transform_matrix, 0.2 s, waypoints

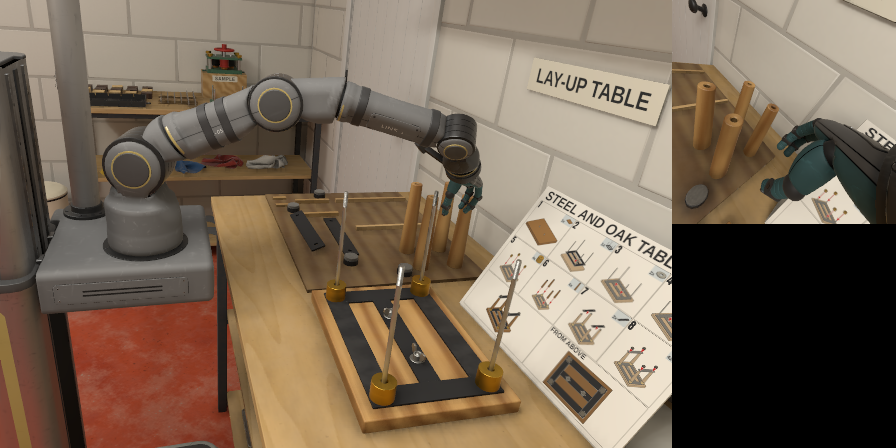R 667 -56 198, -7 27 -96, 95 30 1, 41, tips 12 13 104, 20 67 106, 5 67 105. Base. Camera 117 -916 571, 30 87 -40, 95 -29 9
matrix: -0.292 0.954 -0.071 0.667 0.914 0.300 0.272 -0.056 0.280 0.015 -0.960 0.198; gripper: 0.041; thumb: 0.012 0.013 0.104; index: 0.020 0.067 0.106; middle: 0.005 0.067 0.105
base: 0.000 0.000 0.000

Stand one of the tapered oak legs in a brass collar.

matrix: -0.365 0.930 -0.045 0.671 0.914 0.367 0.174 0.011 0.178 0.023 -0.984 0.223; gripper: 0.042; thumb: 0.013 0.013 0.104; middle: 0.005 0.066 0.105
